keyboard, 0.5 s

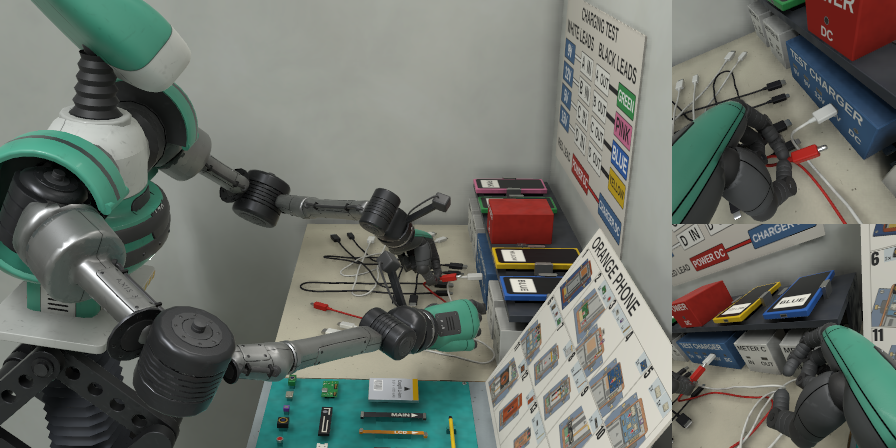R 173 633 1199, 6 51 86, 99 -15 2, 6, tips 17 31 106, 18 62 108, 6 43 74, -10 40 66, -21 39 60. L 177 671 1408, 39 91 -9, -21 -1 -98, 0, tips 17 -38 107, 19 -51 108, 7 -45 63, -10 -43 55, -22 -42 50. Base. Camera 714, -1 36 93, 100 2 0

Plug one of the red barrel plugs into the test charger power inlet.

L> d16 f11 s2 q9 thumb 0 2 3 index 0 -3 3
